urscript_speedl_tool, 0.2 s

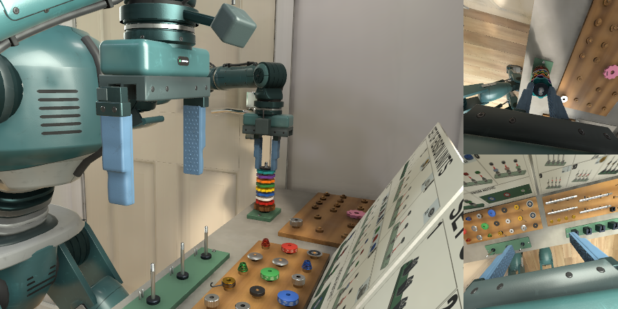R -65 91 370, 0 100 0, -41 0 -91, 110. L 86 198 923, -1 100 0, 91 1 -41, 29. Base. Camera 326, 0 19 98, 100 -2 0

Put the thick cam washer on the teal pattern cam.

speedl(in_tool([0.000, 0.000, 0.000, 0.00, 0.00, 0.00]), a=5) # right
rq_move(0) # right
speedl(in_tool([-0.003, 0.004, 0.001, 0.00, 0.00, 0.00]), a=5) # left
rq_move(154) # left
set_base([0.000, 0.000, 0.00])
